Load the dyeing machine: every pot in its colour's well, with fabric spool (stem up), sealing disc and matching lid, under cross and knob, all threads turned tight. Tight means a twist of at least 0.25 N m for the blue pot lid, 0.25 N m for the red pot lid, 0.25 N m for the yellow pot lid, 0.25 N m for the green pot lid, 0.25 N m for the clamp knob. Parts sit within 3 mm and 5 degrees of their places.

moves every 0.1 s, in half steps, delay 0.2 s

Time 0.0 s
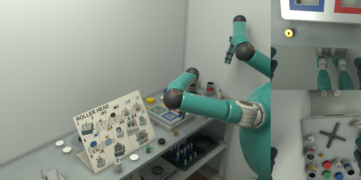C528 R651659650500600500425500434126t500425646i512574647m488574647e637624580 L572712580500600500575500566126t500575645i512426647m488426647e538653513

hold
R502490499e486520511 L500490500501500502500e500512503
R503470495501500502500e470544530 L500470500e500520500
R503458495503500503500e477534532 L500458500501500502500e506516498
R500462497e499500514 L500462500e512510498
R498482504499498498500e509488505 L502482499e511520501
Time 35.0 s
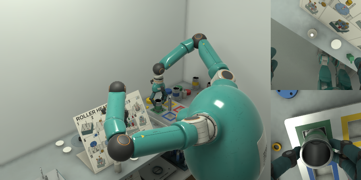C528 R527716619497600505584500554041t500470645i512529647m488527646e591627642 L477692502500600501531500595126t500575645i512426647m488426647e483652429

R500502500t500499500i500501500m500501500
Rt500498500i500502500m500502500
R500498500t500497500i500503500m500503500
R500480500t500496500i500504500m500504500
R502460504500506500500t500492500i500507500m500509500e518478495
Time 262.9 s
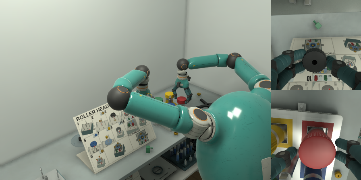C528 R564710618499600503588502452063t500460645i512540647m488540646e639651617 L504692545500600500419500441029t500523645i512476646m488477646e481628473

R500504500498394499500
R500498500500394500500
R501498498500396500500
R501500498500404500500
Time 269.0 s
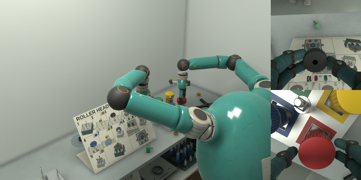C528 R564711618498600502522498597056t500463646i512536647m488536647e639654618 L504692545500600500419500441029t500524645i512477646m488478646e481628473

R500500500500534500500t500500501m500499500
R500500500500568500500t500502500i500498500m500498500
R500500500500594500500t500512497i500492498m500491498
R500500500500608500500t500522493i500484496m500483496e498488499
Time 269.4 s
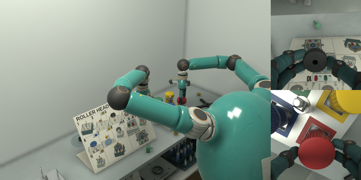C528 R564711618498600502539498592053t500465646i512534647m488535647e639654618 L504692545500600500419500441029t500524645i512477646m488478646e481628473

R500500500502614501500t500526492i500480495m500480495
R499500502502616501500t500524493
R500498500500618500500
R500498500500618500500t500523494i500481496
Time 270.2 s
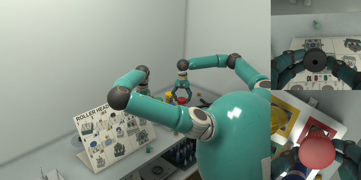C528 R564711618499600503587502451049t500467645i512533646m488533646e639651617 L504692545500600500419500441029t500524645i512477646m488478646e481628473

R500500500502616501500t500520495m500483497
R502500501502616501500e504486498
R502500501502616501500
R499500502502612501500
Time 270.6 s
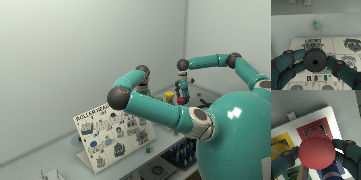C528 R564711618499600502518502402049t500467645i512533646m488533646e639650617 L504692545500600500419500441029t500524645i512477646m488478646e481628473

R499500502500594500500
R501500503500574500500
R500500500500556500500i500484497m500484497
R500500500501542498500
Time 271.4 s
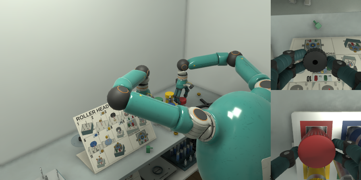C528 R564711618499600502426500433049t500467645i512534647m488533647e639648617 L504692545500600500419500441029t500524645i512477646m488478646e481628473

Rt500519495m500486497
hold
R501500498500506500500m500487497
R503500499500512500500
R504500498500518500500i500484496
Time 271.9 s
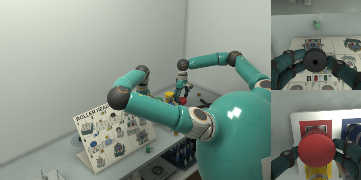C528 R564711618498600502425500434049t500467645i512534647m488532647e639648617 L504692545500600500419500441029t500524645i512477646m488478646e481628473

R502500497501522498500
R501500498501522498500
R500498500500516500500
R500498500500512500500
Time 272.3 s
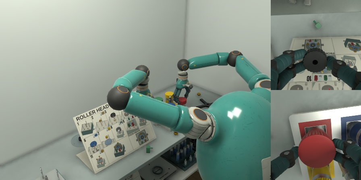C528 R564711618499600502418500443049t500467645i512533646m488533646e639648616 L504692545500600500419500441029t500524645i512477646m488478646e481628473

R500500500500510500500
R499500502500508500500
hold
hold
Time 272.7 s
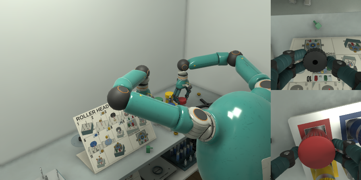C528 R564711618499600502415500448049t500467645i512533646m488533646e639647616 L504692545500600500419500441029t500524645i512477646m488478646e481628473

Rt500510498i500492499m500492499
Rt500501500i500499500m500499500
Rt500498500i500502500m500501500
R499496502t500497500i500503500m500503500
R501478503t500497500i500503500m500504500
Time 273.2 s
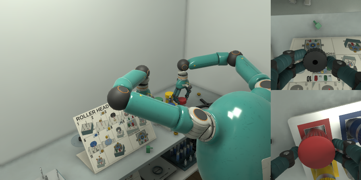C528 R564711618499600502414500449052t500465646i512534647m488534647e639647616 L504692545500600500419500441029t500524645i512477646m488478646e481628473

R507458504t500494500i500505500m500506500
R532454517500492500500t500495500i500505500m500504500
R560460535500482500500m500503500
R581470548498476499500t500498500i500502500m500502500
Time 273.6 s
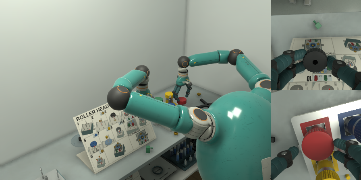C528 R567704620499600502415500448062t500460645i512539647m488539647e642644616 L504692545500600500419500441029t500524645i512477646m488478646e481628473

R589482553498474499500
R594502554498472499500
R592520553498472499500e579506495
R586538551498472499500e570512494
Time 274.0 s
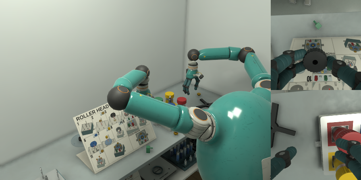C528 R586700631499600501427500432065t500458645i512541647m488540647e660643617 L504692545500600500419500441029t500524645i512477646m488478646e481628473

R584552547498470499500e563520494
R577566543498472499500
R571568542500474500500
R566576539500476500500
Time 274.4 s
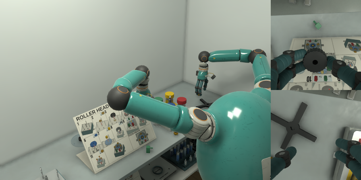C528 R604711641500600500443500418065t500458645i512541647m488541647e674647616 L504692545500600500419500441029t500524645i512477646m488478646e481628473

R558580532498478499500
R539572520498486499500
R520556510500494500500
R505532503
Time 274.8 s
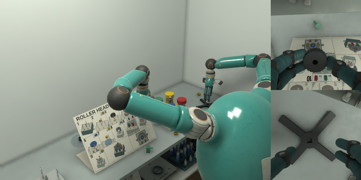C528 R616728648501600499456500410065t500458645i512541647m488541647e680654615 L504692545500600500419500441029t500524645i512477646m488478646e481628473

hold
hold
hold
hold
hold
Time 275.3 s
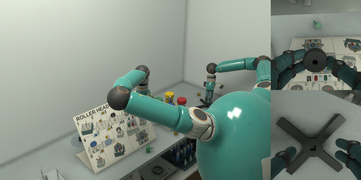C528 R617732649500600500457500410065t500458645i512541647m488541647e680656615 L504692545500600500419500441029t500524645i512477646m488478646e481628473

R500498500
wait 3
R494510506
R490520508
R490530508502498501500
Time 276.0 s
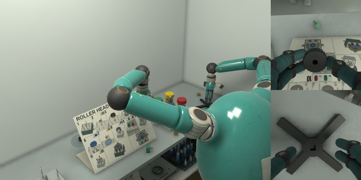C528 R617732649500600500457500410065t500458645i512541647m488541647e680656615 L504692545500600500419500441029t500524645i512477646m488478646e481628473

R490534508t500504500i500496500m500496500
R494532506t500512500i500488500m500488500
R499522502t500512500i500488500m500488500
R501512498t500502500i500498500m500498500
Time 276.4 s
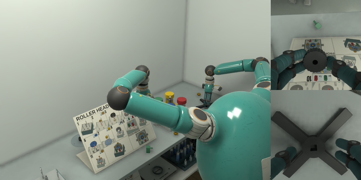C528 R615738651500600500457500409062t500460645i512539647m488539647e677660616 L504692545500600500419500441029t500524645i512477646m488478646e481628473

Rt500510498i500492499m500492499 Lm500511497
Rt500519495i500487497m500486497
Rt500526492i500481495m500480495
R500502500t500522492m500482495
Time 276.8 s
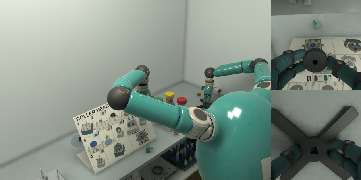C528 R615740651500600501458501409046t500469645i512531647m488531646e677661616 L504692545500600500419500441029t500524645i512477646m488478646e481628473

Rt500521493m500481495
Rt500519494i500484496m500483496
Rt500518495m500484496
R500498500t500517496i500485497m500485497
R500480500t500516496i500486497
R497458501m500486497
R486436496499494502500i500487497m500487497e497466498
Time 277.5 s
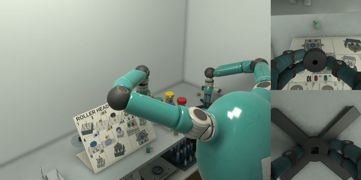C528 R615740651500600500458500409043t500470645i512530646m488530646e677660616 L504692545500600500419500441029t500524645i512477646m488478646e481628473

R473424490498484499500t500516496i500488498
R457420482500474500500t500515496m500488498
R442428476500468500500
R437430472498464499500
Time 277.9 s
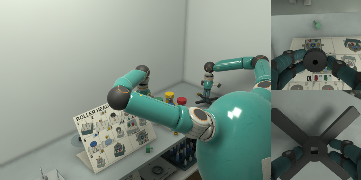C528 R611726649500600500465500406043t500470645i512530646m488530646e675653616 L504692545500600500419500441029t500524645i512477646m488478646e481628473

R437430472498464499500
R437434472500464500500t500514496i500489497m500489497
R435438471500464500500t500513497
R433448472500464500500
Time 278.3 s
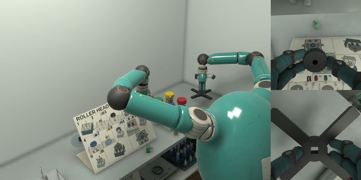C528 R597710643500600500491500400043t500470645i512530647m488530647e665648617 L504692545500600500419500441029t500524645i512477646m488478646e481628473

R431456471500464500500i500490498
R429464467498464499500
R424470467498466499500
R422480466500466500500
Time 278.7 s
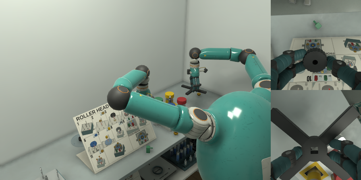C528 R583700637501600500518500402043t500469645i512530646m488530646e652645617 L504692545500600500419500441029t500524645i512477646m488478646e481628473

R422486466500464500500
R421492465499464502500
R419496464499464502500
R419502464500466500500
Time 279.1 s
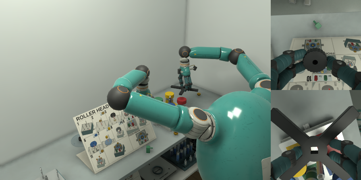C528 R566695629502600500544499410043t500469645i512530647m488530646e636645615 L504692545500600500419500441029t500524645i512477646m488478646e481628473

R422506463500468500500
R440506472500476500500
R461506483500484500500
R484504492
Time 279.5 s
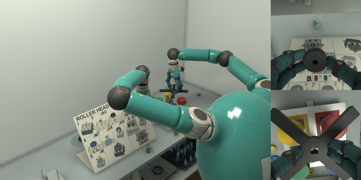C528 R549696621502600500565498424043t500469645i512530647m488530646e619646610 L504692545500600500419500441029t500524645i512477646m488478646e481628473

R497500498501498503500
hold
R500500500
hold
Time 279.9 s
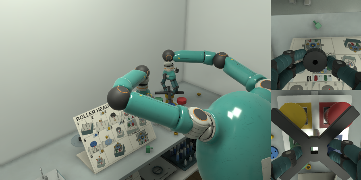C528 R545696619502600500568499427043t500469645i512530647m488530646e618646609 L504692545500600500419500441029t500524645i512477646m488478646e481628473

hold
R505500496
R507502493503500499500
R505504492504500500500
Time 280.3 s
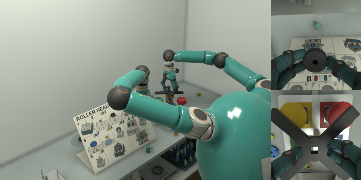C528 R545697619502600500568499427043t500469645i512530647m488530646e618646609 L504692545500600500419500441029t500524645i512477646m488478646e481628473

R504506493504502500500e508492503
R502506497
hold
hold
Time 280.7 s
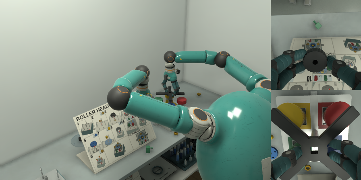C528 R546698618501600503568501426043t500469645i512530647m488530646e620645610 L504692545500600500419500441029t500524645i512477646m488478646e481628473

R501504498
R499510497502500501500
R500522500
R500530500
R500530500
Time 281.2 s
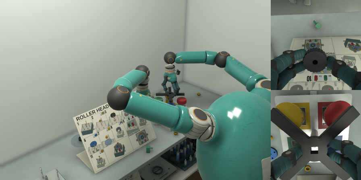C528 R546700617501600504568502426043t500469645i512530647m488530646e620646610 L504692545500600500419500441029t500524645i512477646m488478646e481628473

R500524500
hold
hold
hold
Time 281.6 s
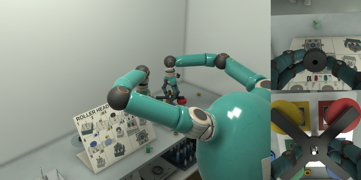C528 R546706618501600504568502426043t500469645i512530647m488530646e620649611 L504692545500600500419500441029t500524645i512477646m488478646e481628473

R500502500499498502500t500511497i500492498m500492498 L513496520
Rt500504500i500497500m500497500 L526494545
Rt500499500i500501500m500501500 L541492570
R500498500t500498500i500502500m500502500 L549490587e524476598
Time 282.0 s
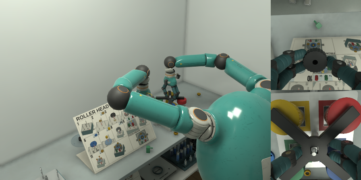C528 R546706618500600504568503427044t500469645i512530647m488530646e620649611 L506691548500600500419500441029t500524645i512477646m488478646e481627479

R500480500t500497500i500503500m500503500 L554492595
R507460500t500496500i500504500m500504500 L557496594500500500500
R536446499500502500500t500494500i500506500m500506500 L558502593
R568442497 L557504594501500498500
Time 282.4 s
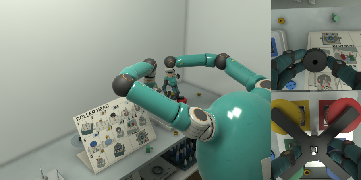C528 R546703618500600503568502427049t500466646i512532647m488532647e621647611 L517690567500600499419500441029t500524645i512477646m488478646e488623501

R586440497 L557506597
R592444496498502499500 L557512594
R595450496497504501500 L557516594
R598460495 L555518593
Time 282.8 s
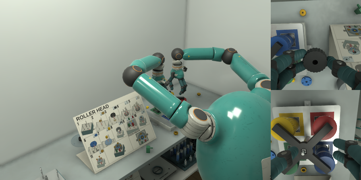C528 R561690617500600504568503426059t500461646i512537647m488537647e638640614 L529691588501600499419500441029t500524645i512477646m488478646e499625522

R602472495497502498500 L555522593501498498500
R605482495497502498500 L553524589
R605490495496502500500 L542522573
R607496494 L531516552
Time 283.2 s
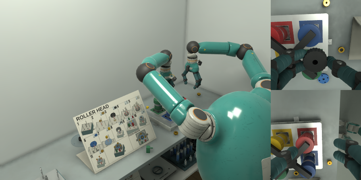C528 R583683616500600503566502425060t500461646i512538647m488538647e659637615 L541696608502600498420500440029t500524645i512477646m488478646e515633541

R606504493497502498500 L515508528
R601508493
R581508494498502499500
R559506497 L498500499
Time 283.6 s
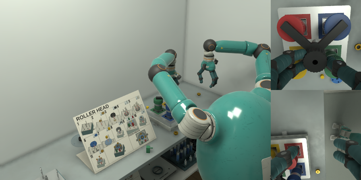C528 R606683615500600501565501424060t500461646i512538647m488538647e682637610 L547699617501600499420501440029t500524645i512477646m488478646e523637546

R530506497498500499500
R509502501
hold
hold
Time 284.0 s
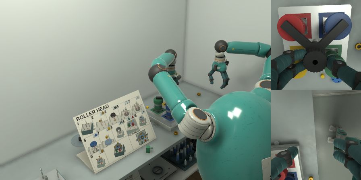C528 R617684614500600500565501424060t500461646i512538647m488538647e690638607 L547699617501600499420501440029t500524645i512477646m488478646e523636546

hold
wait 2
L500498500
hold
hold
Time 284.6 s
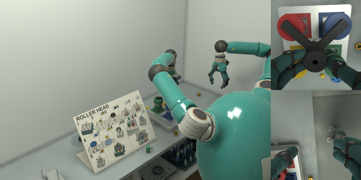C528 R617684614500600500564500424060t500461646i512538647m488538647e690638607 L547699617501600499420501440029t500524645i512477646m488478646e523636546

hold
L500502500500494500500
L500506500501486503500
L500508500501478503500
L502510501501476503500
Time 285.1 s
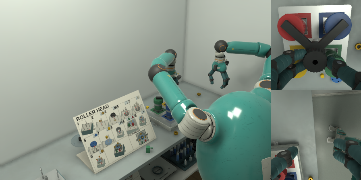C528 R617684614500600500564500424060t500461646i512538647m488538647e690638607 L547699617501600500422501438029t500524645i512477646m488478646e523636546

L502512501502484501500
L502516501
L499516502500498500500
L500516500
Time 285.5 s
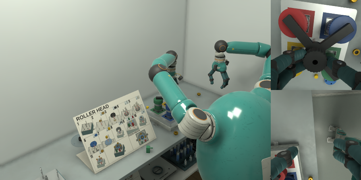C528 R617684614500600500564500424060t500461646i512538647m488538647e690638607 L547701617500600501431500428029t500524645i512477646m488478646e523637546

L500510500
hold
hold
hold
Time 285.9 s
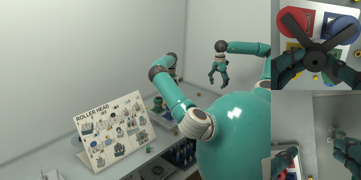C528 R617684614500600500564500424060t500461646i512538647m488538647e690638607 L547703618499600501431500427029t500524645i512477646m488478646e523637547

L498504499500534500500
R500500500 L499504502500568500500
Re502492497 L499504502499592502500
L499504502499606502500
L499504502500614500500
